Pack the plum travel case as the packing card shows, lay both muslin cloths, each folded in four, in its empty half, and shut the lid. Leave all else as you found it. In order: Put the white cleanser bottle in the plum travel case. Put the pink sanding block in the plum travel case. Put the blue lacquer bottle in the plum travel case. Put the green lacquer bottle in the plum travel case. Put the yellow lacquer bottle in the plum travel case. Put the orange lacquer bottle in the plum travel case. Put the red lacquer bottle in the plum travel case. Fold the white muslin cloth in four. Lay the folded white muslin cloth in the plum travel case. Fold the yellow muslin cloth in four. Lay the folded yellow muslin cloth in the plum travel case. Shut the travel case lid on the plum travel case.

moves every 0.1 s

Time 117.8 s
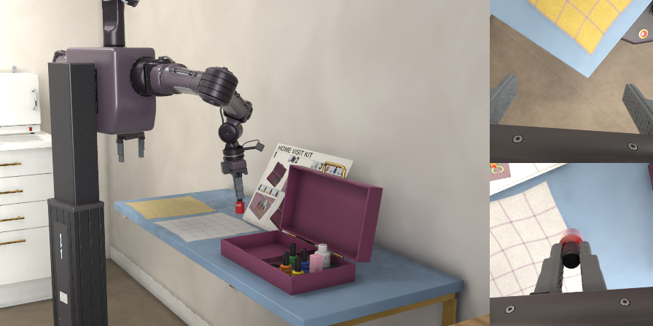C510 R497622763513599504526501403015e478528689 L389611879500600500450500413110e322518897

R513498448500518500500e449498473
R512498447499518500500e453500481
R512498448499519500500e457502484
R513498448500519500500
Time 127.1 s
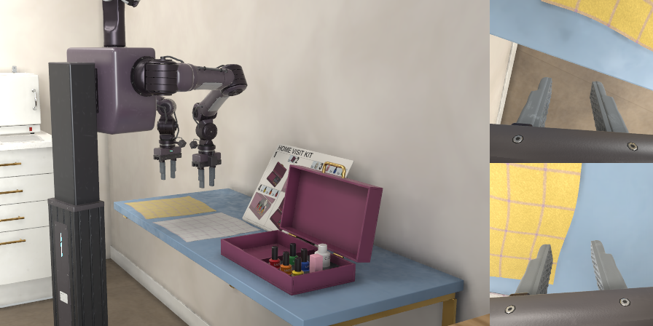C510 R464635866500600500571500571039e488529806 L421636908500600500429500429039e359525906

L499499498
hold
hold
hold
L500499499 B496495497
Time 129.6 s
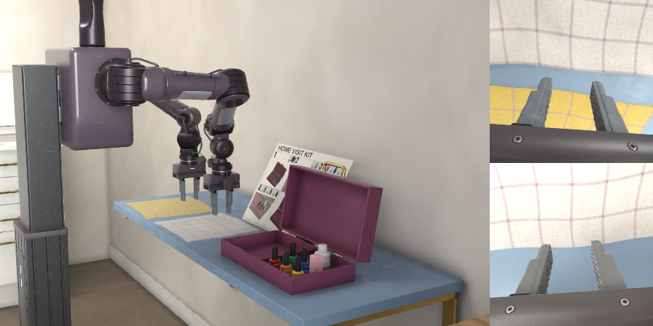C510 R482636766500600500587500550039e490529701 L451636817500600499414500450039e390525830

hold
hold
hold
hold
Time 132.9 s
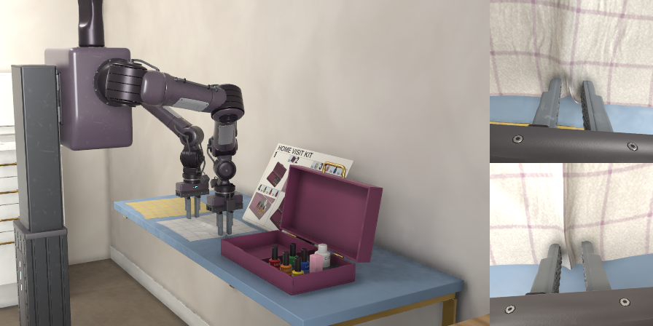C510 R484653763500600500587500550018e487540702 L454653815501600500413500450018e398535827

hold
R500501498500500500497 L499500500500500501497
hold
R500501498500500500497 L499500499500500500497
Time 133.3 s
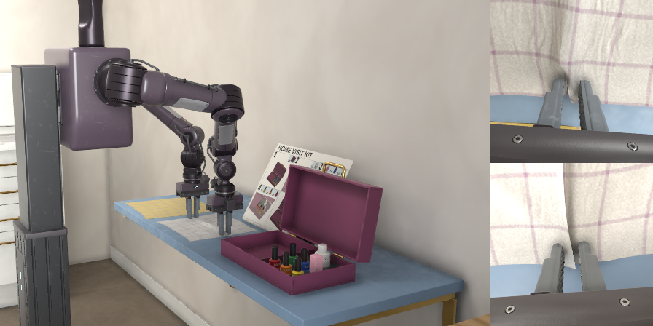C510 R484653763500600500586500550012e486540702 L454653815500600500413500450013e398535827

L499500499
R500501498500500500497 L499500499500500500497
hold
R500501498500500500497 L500500499500500500497
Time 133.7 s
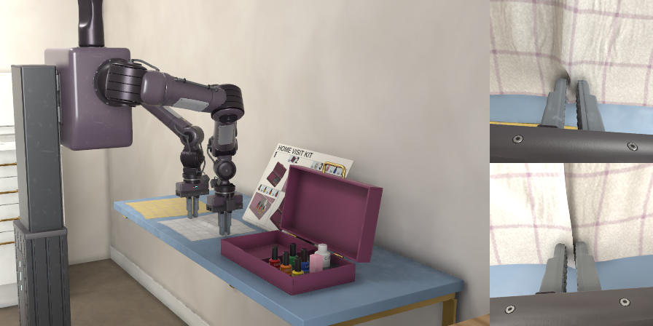C510 R484653763500600500586500550003e487540702 L454652815500600500413500450008e398535827

hold
R500501498500500500497 L499501499
hold
L499501499500500500497
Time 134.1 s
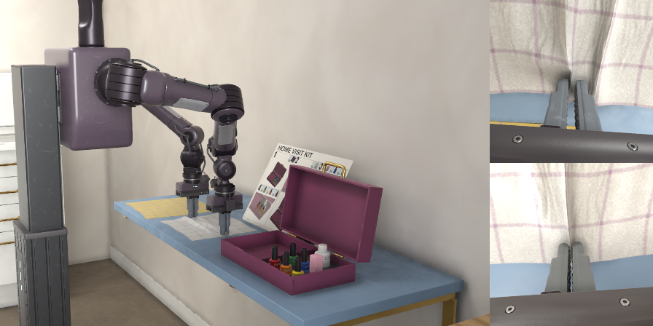C510 R484653763500600500586500550002e487540702 L454652815500600500413500450005e398535827

R500501498500500500507
hold
hold
hold
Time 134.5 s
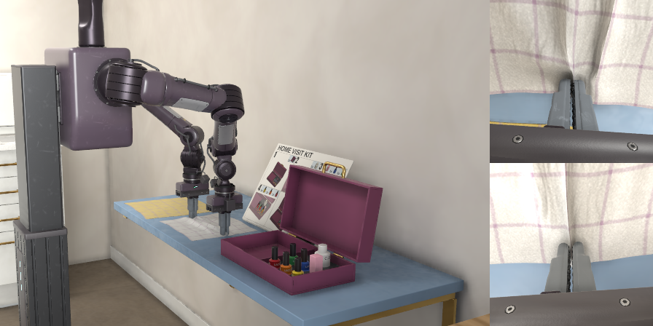C510 R484653763500600500586500550002e487540702 L454652815500600499413500450002e398535827

hold
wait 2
R501499498 L499498499
R501496498 L499496499
R500494498 L499495500
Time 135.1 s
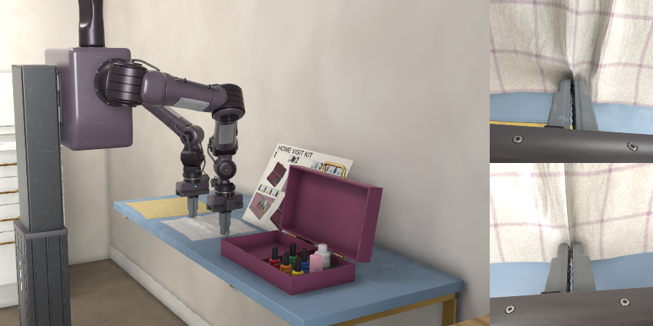C510 R484652763500600500586500550002e487540702 L454652815500600499413500450002e397535827

R500492498 L499492500
R499484498 L499484499e500490501
R499475498 L499475498e499484502
R500468497 L500468498e496484503
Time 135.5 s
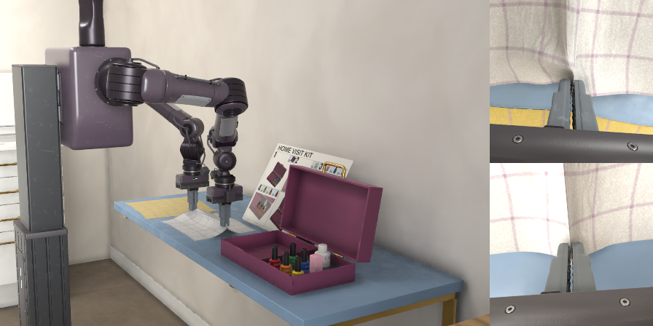C510 R484646763500600500586500550002e489535700 L454645815500600499413500450002e396530828

R500464496500501500500e507478493 L502464498
R500460493500504500500e508476491 L507459497501503500500
R501457489500507500500e509476485 L512457495501507500500
R503460483500510500500e510479480 L520459491500510501500
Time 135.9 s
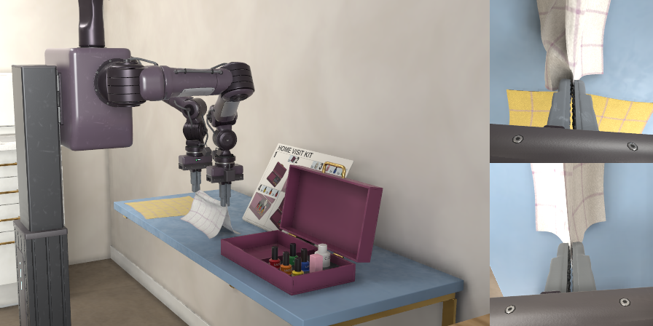C510 R485626760500600501590499544002e493525695 L458626814501600500410501456002e394522829

R503467478500512500500e510483477 L527465488500513501500
R503477475500515500500 L534476486500515500500
R503487475499517501500 L536488484500517500500
R503495475499517501500 L537495483500518500500
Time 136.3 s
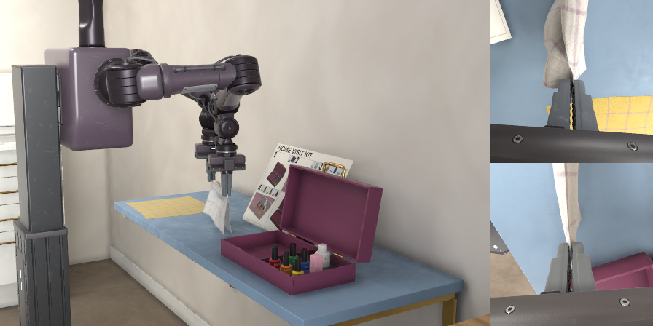C510 R486617750500600500598500521002e497520684 L473617808500600500402500479002e405517824

R502497476500517500500 L538497482500518500500
R502498475500517500500 L538498480500517500500
R503499475500518500500 L538498479501517499500
R502500478500518500500e503496482 L538499478501518499500
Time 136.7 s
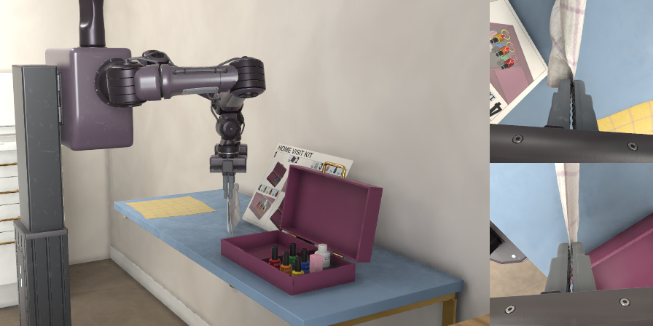C510 R488617741500600500600500498002e500521673 L488617800500600500400500502002e421517813

R501500482500517500500e501490489 L537499478500517500500e535503461
R501499486499514500500e501494491 L531499481500514500500
R501499489499511500500e501501493 L524499485500511499500
R500500494500506500500e501501494 L513499491500507499500
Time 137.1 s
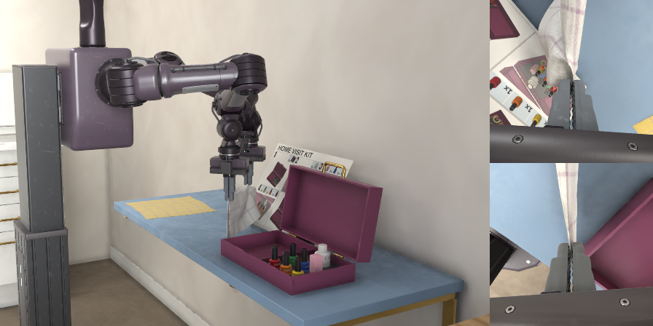C510 R489617734500600500597500475002e500518668 L504617791500600500403500525002e433519798

R499499498500502500500
R498499500
hold
hold
